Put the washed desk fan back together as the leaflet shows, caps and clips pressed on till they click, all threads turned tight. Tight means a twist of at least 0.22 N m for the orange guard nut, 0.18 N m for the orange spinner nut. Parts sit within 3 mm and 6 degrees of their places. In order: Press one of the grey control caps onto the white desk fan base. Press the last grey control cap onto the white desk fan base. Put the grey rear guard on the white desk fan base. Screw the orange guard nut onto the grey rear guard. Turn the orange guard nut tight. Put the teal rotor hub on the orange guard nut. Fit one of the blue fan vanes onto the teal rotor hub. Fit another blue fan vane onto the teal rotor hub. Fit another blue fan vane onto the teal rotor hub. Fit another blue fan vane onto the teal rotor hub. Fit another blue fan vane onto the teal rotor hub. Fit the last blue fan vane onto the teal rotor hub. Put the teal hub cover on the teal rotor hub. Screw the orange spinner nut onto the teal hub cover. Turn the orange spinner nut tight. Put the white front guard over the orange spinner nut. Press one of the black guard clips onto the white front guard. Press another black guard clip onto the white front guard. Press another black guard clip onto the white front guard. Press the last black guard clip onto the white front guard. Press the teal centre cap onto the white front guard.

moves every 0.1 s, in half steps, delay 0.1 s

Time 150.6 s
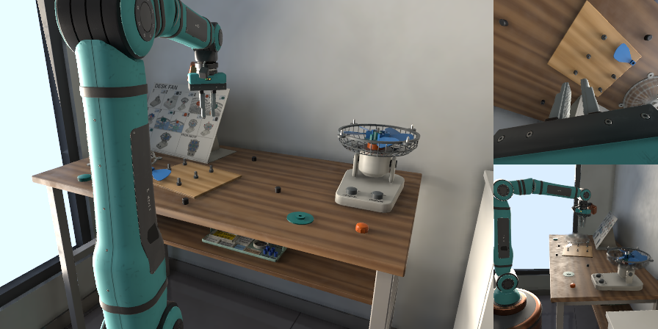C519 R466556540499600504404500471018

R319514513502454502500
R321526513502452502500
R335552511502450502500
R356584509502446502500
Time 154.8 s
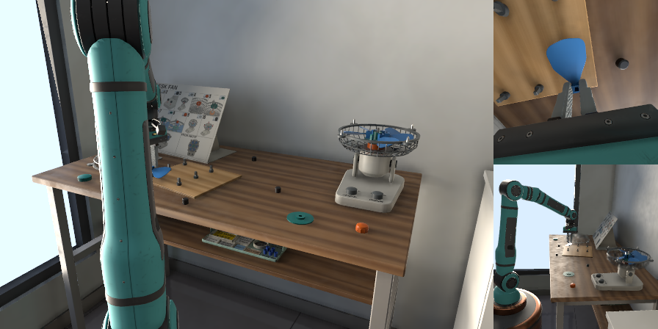C519 R425598543500600500440500420013

R502436498500510500500
R502408498500520500500
R502374498500530500500
R510348497500540500500
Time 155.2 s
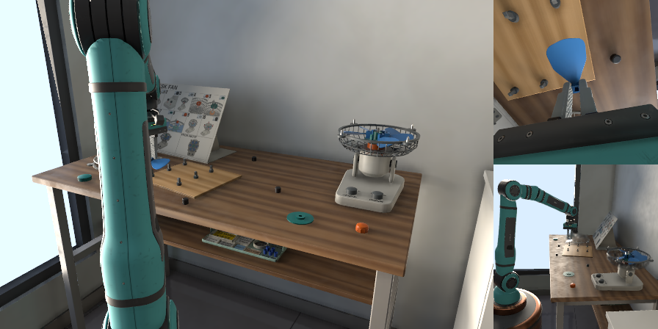C519 R425588543500600500435500424013

R527334493500546500500
R558340489500552500500
R593358486500556500500
R625388482500558500500
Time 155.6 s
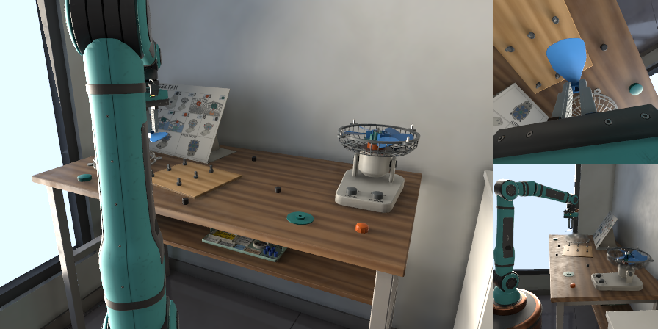C519 R430563542500600500418500443013

R650422477500556500500
R667452475498552498500
R675474474498548498500
R679486475498546498500
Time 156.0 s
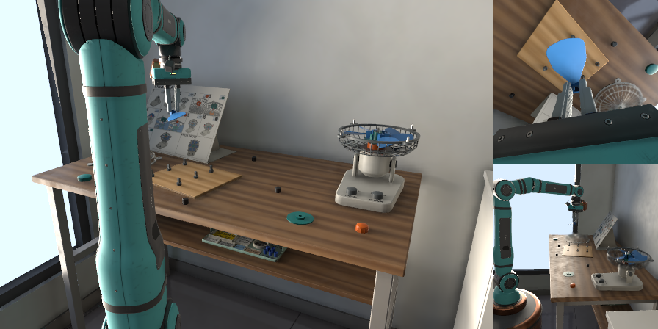C519 R453551539499600499405499470013

R681492473500544498500
R681494473500544498500
R681494473500544498500
R681494473498546498500
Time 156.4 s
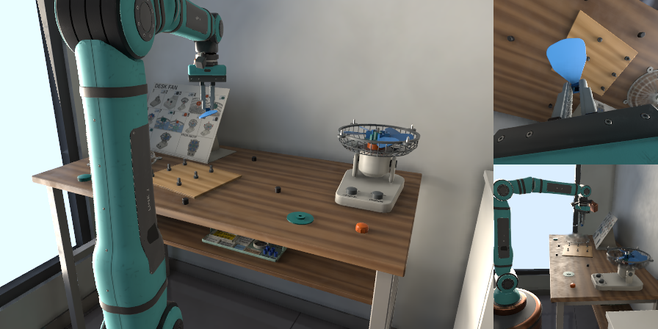C519 R480549536498600500400498494013

R681494473498546498500
R681494473498546498500
R681494473499544496500
R681494475499544496500
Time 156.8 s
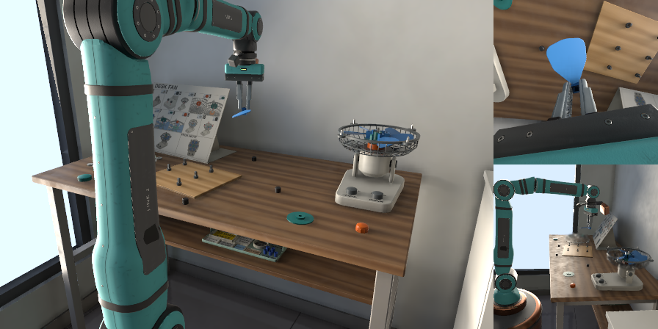C519 R509548532498600499402498519013

R681494475498544498500
R681494475500544498500
R681496473500544498500
R681496473500544498500
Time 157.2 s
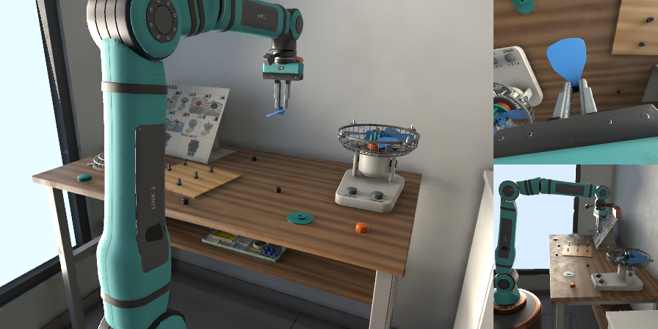C519 R537547528498600499409499542013

R681494473498544498500
R681494473498544498500
R679496475498546498500
R677498475498546498500
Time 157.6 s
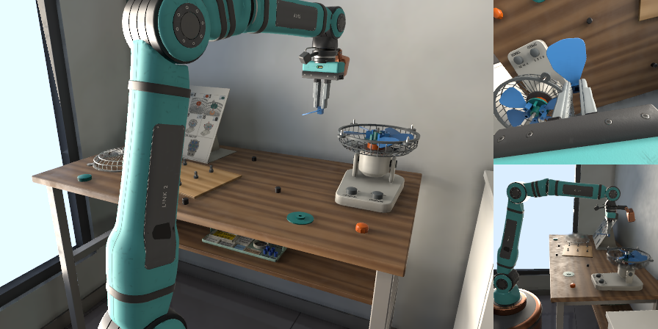C519 R565546525498600500422499563013

R675504474500546498500
R650520477500542498500
R605538483500534498500
R558544491498524498500
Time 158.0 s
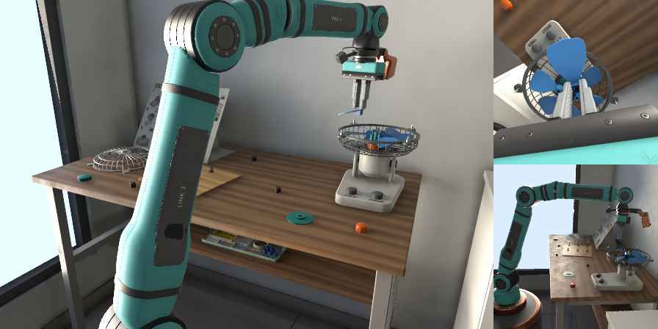C519 R591547521498600500440499580013

R523532495
hold
R502504498500502500500
hold
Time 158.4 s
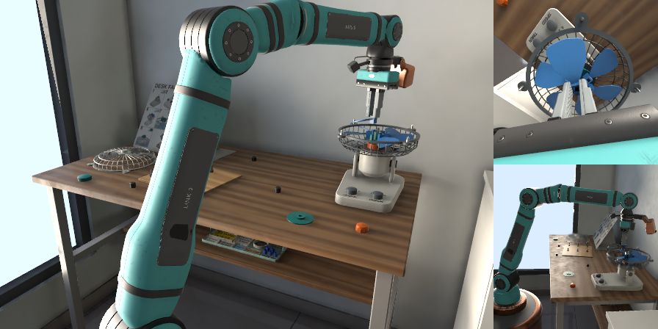C519 R596553520499600499447500585013

hold
hold
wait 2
R494496499
hold
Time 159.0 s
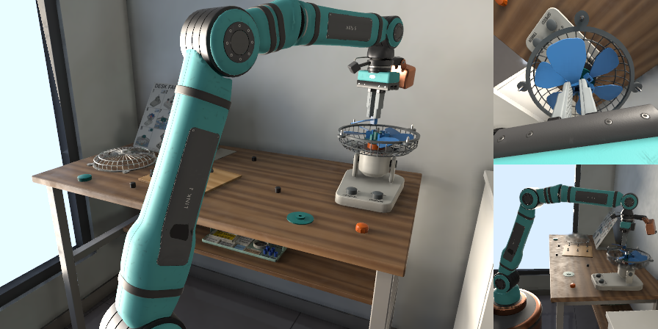C519 R596553520499600499447500585013

hold
hold
hold
R498516498
R498534498500498500500
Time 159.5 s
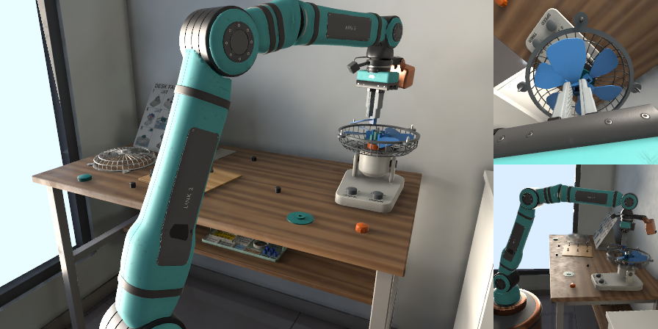C519 R596553520499600499447500585013

R498544498
R498544498
R498536498
R498532498
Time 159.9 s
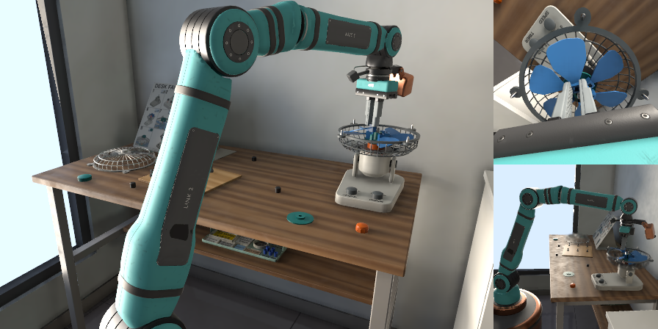C519 R596560520499600499446500584013

R498528498
R498524498
R496516497
hold
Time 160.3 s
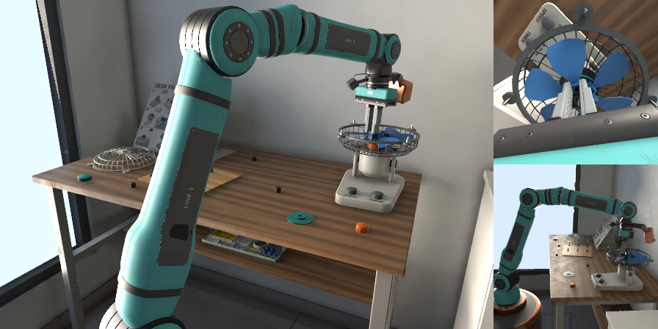C519 R596565520499600499446500584013

hold
R496498497500500500500
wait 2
R496496497500500500510
R496496497500500500505
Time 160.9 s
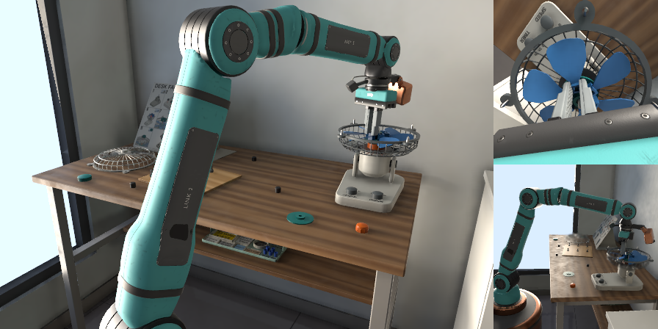C519 R596565520499600500446500584013

hold
R498496500
R498494500
R498474500
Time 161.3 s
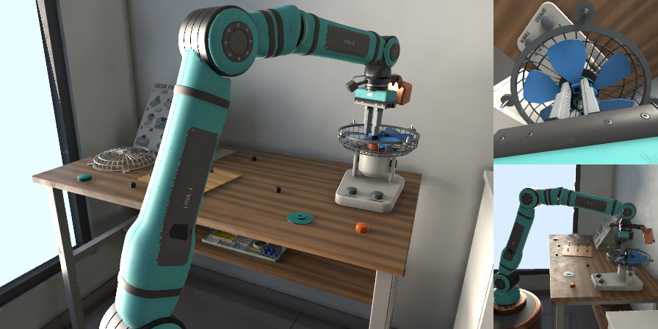C519 R596565520499600499446500584018

R495450495
R478428481
R457420460500498500500
R422436431
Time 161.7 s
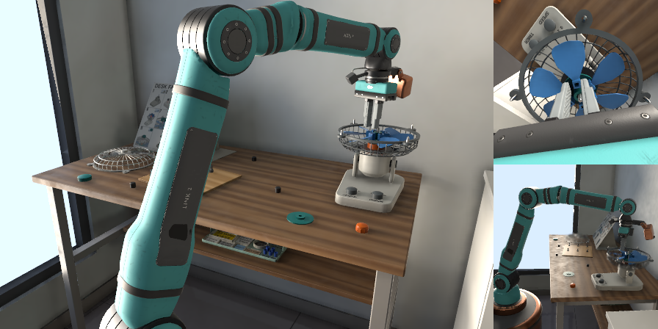C519 R592555517499600499446500584018

R393460407500496500500
R375486391
R368502384500496500500
R366512382
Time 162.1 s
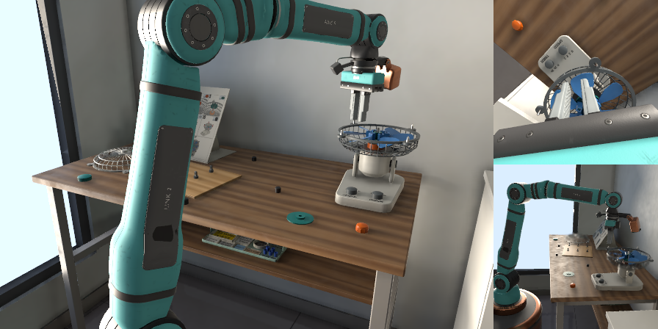C519 R576552503499600500444500583018

R366518382
R366524384500498500500
R368532386500496500500
R375554391
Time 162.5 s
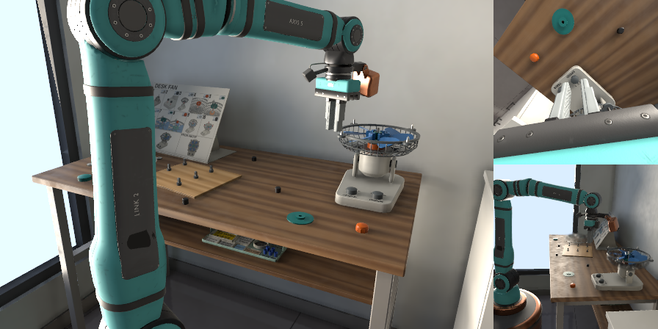C519 R556556485500600500443500582018

R386578400500496500500
R411612422500496500500
R437640445500496500500
R464658469
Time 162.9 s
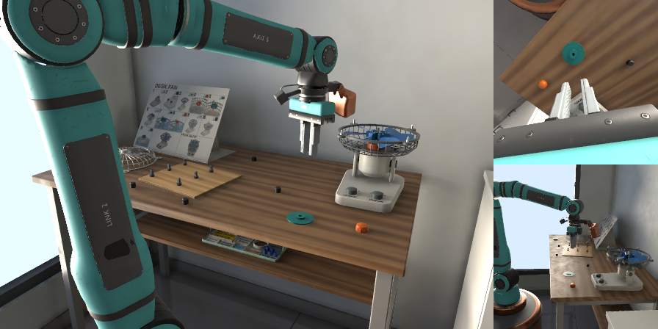C519 R540572472500600500441500581018

R482662486500498500500
R493640493500498500500
R497608496
R498566498
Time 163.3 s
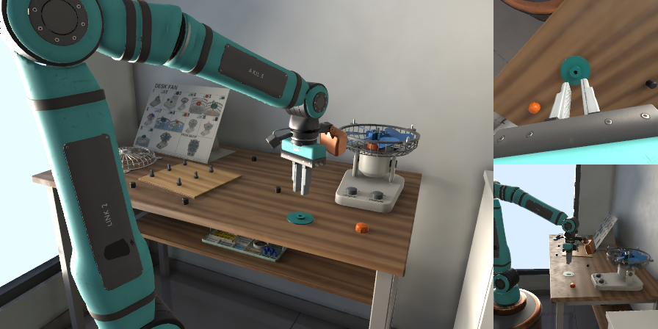C519 R538595470500600500440500580018

hold
hold
hold
hold
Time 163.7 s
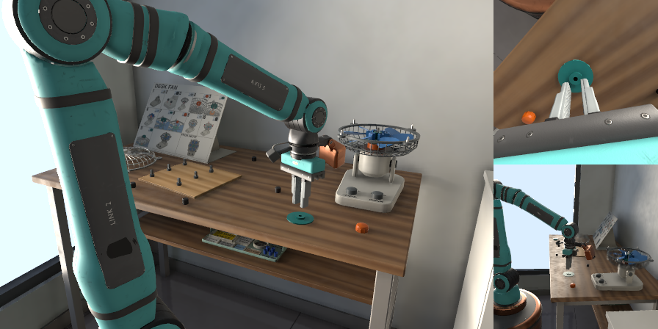C519 R538600470500600500440500580018

R500516498500498500522
R502536500
R502548500
R500546500
R498532498
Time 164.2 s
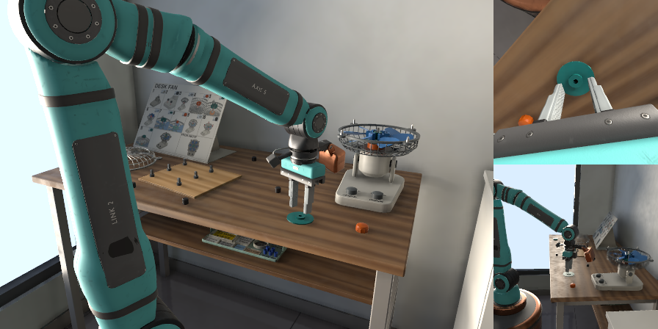C519 R539605470500600500440500580040

hold
hold
hold
hold
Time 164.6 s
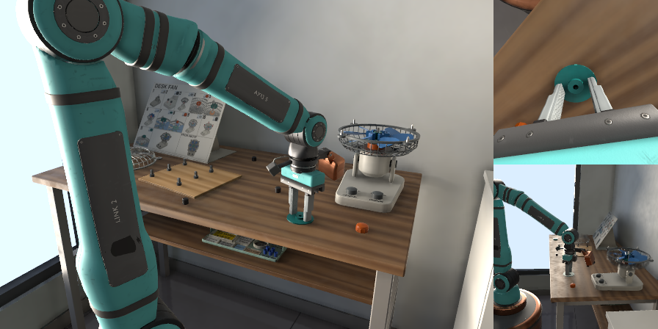C519 R538608470500600500440500580040

R498498498500500498460
hold
hold
hold
R500494500
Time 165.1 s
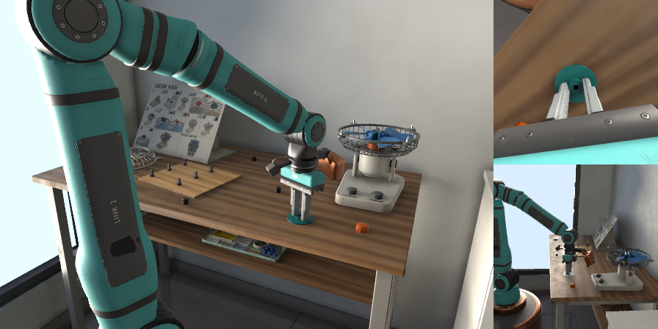C519 R538608470500600500440500580024

R500474500
R500448500
R498406500
R498372498
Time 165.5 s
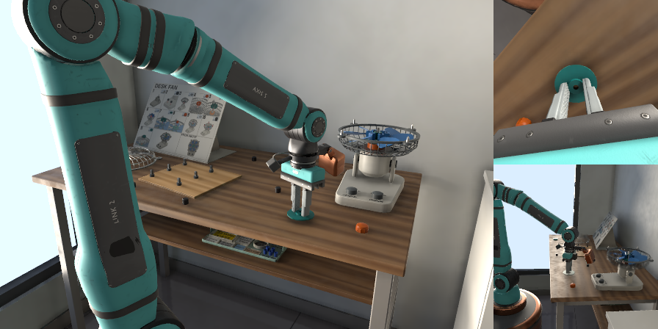C519 R539602470500600500440500580024

R498346498
R502332500500500502500
R513330512
R527334524
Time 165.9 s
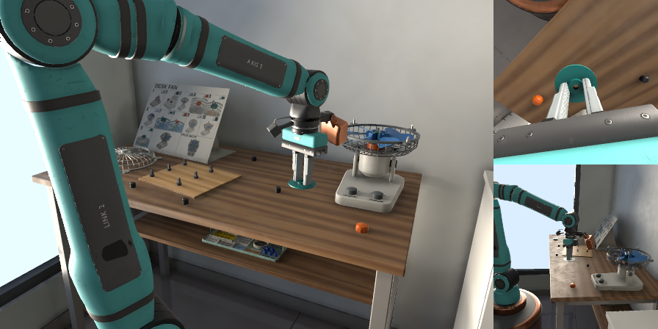C519 R540574471500600500440500580024

R551350545
R576372564
R600404584
R616434598
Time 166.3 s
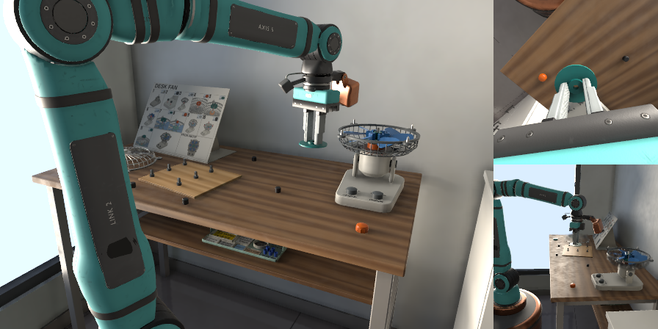C519 R549556479500600500440500580024

R625460607
R629474610
R631484612
R633486612
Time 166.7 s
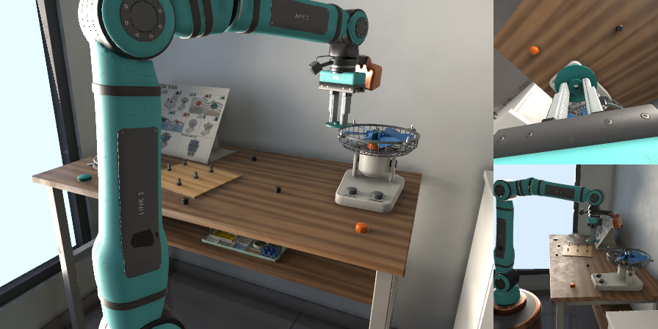C519 R569550496499600499440500580024

R633488612
R631490612
R629496612
R621504605
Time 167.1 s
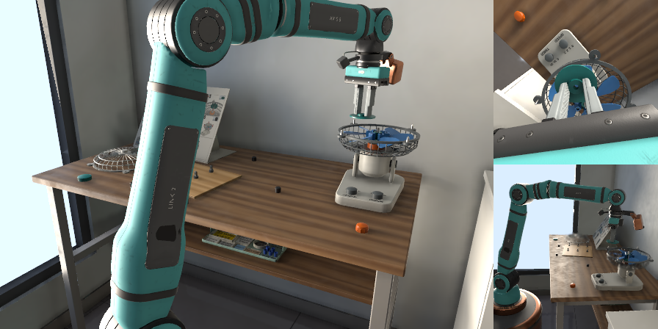C519 R590548514499600499440500580024

R591524578
R556540548
R524536519
hold
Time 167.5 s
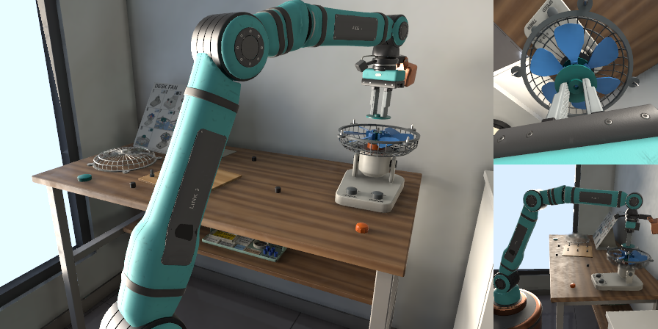C519 R602553524499600499440500580024

hold
R500500500
hold
hold
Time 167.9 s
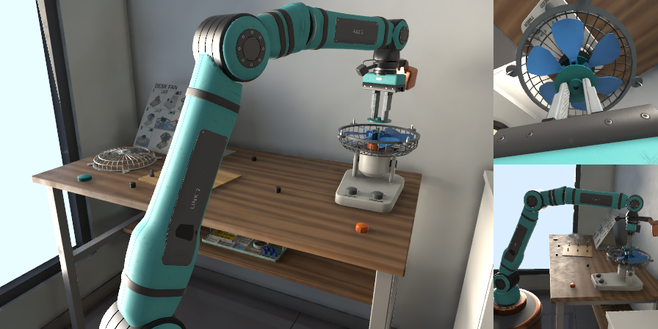C519 R602555524500600500440500580024

R498512500
R498528500
R500536500
R498534498
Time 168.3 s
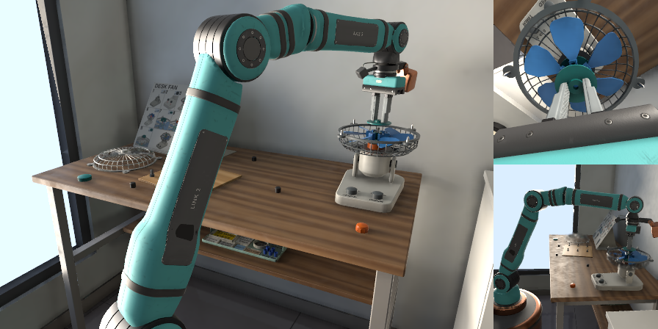C519 R602558525499600500440500580024

R498528498
R498524498
R498518498
hold
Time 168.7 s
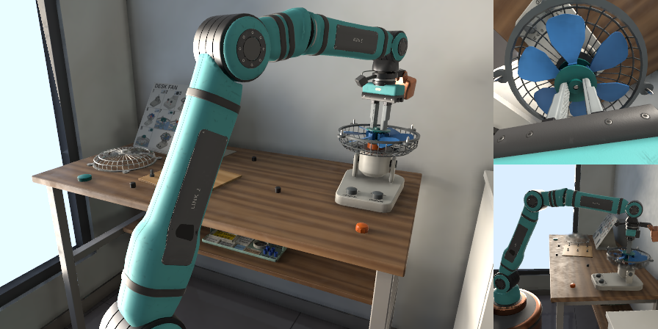C519 R602563525499600500440500580024

hold
hold
R498498498500500498519
hold
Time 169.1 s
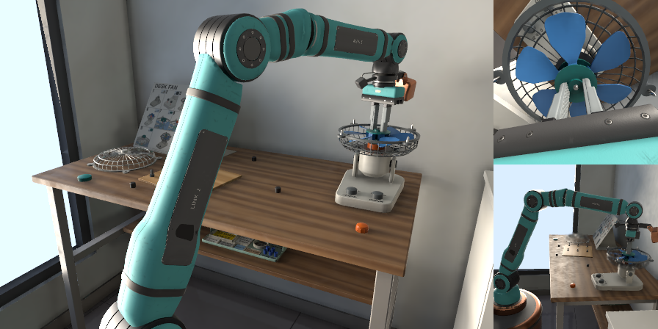C519 R603563524500600500440500580024

hold
hold
R496492499
R496474499
R495452493500494500500
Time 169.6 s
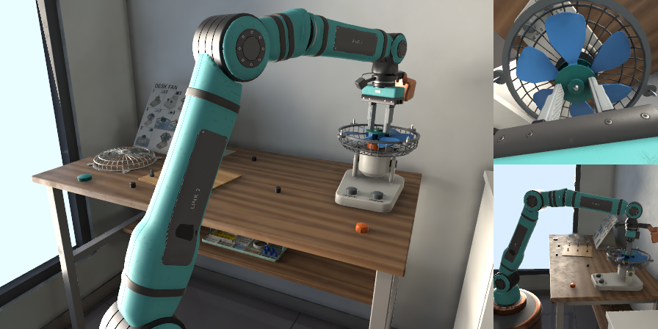C519 R603563524500600500440500580043

R484434466500476500500
R473432432500454500500
R455448393500440500500
R445472366500432500500
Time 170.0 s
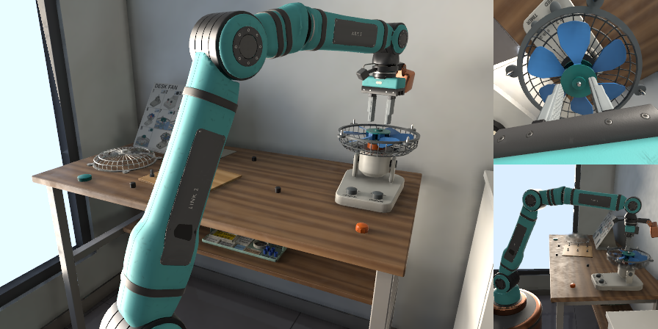C519 R599553516500600500426500567043

R437492351500432500500
R434506344500434500500
R434512342500436502500
R434516342500436502500
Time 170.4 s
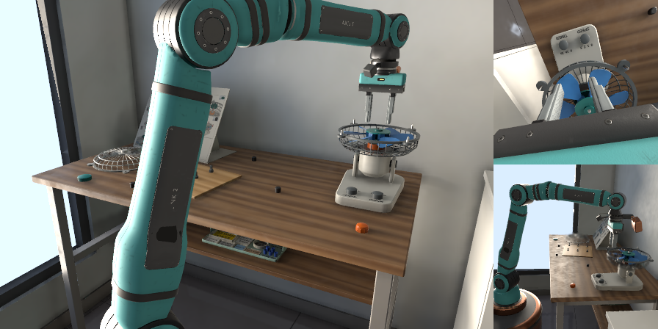C519 R591553496500600500408500540043

R434522342500434502500
R433532346500432500500
R439552353500428500500
R443574365498424500500
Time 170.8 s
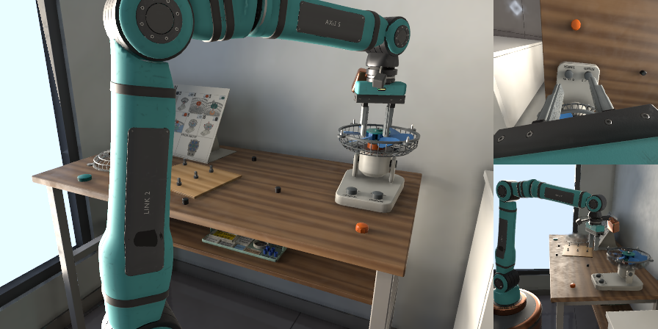C519 R581557471500600501400500504043

R457606396498422500500
R469632427498424500500
R481650459498430500500
R491652479500436500500
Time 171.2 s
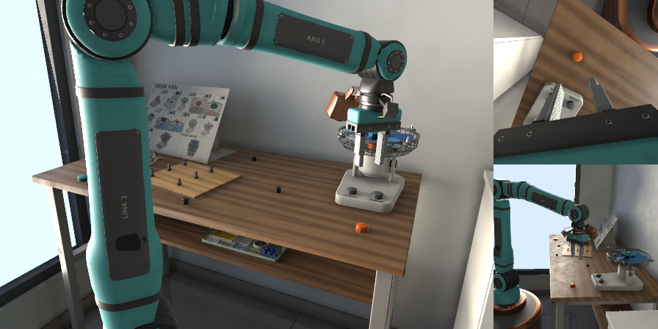C519 R574574456500600500407500463043

R493632491500450500500
R497602496500464500500
R496560497500478500500
R498528500
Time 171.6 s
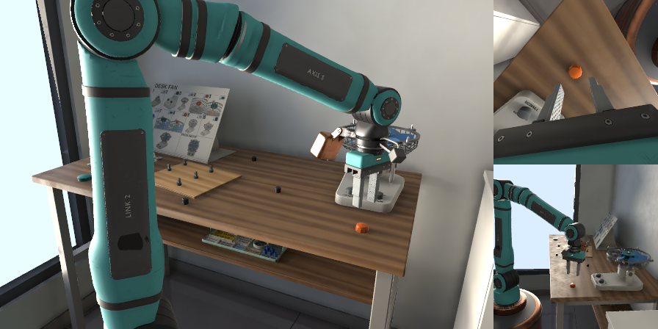C519 R574595454500600500420500440043

hold
hold
hold
hold
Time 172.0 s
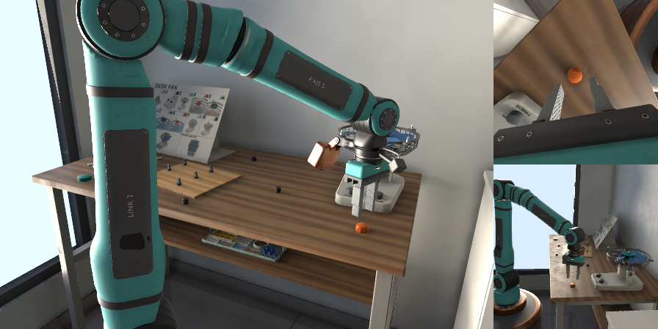C519 R574597454500600500422500437043

R498508498500496500500
R500520498500490500500
R500536498500484500500
R500548498500484500500
R500550500500488500500
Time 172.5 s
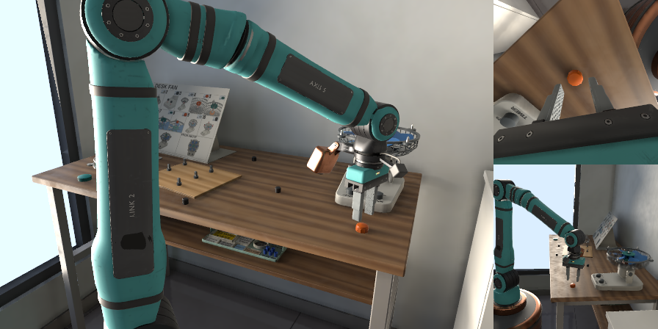C519 R574602454500600500427500432043

R498544500
R498528500
hold
hold
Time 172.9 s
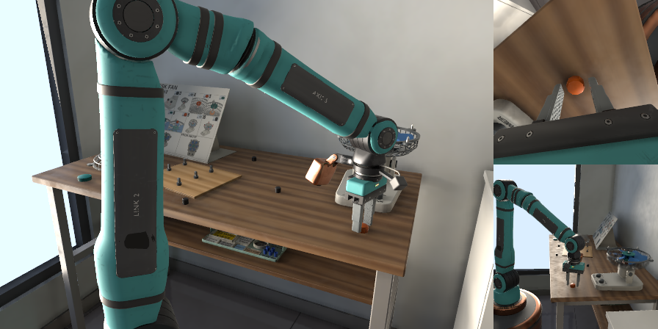C519 R574608454500600500429500430043

hold
hold
R498498498500500500460
R498498498500500500460
R498498498500500500465
